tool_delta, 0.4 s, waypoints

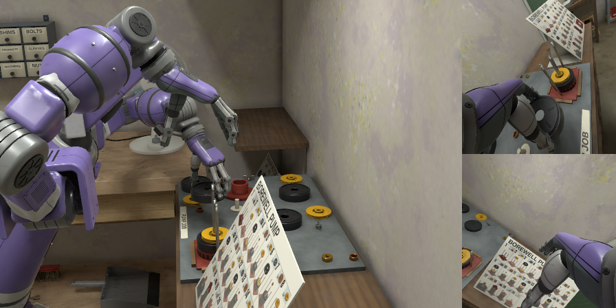R -67 314 988, 0 100 0, 99 0 10, 96, tips 15 -12 123, 21 106 124, 4 106 125, -13 107 122. L -77 586 1409, 0 100 0, -74 0 67, 89, tips 15 4 125, 24 -101 126, 6 -100 125, -10 -41 59. Base. Camera 707, -1 33 94, 100 3 0

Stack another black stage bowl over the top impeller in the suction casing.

R500500500 L528466419500500500485t501484502i499509502m500507500r500499498 B500500500
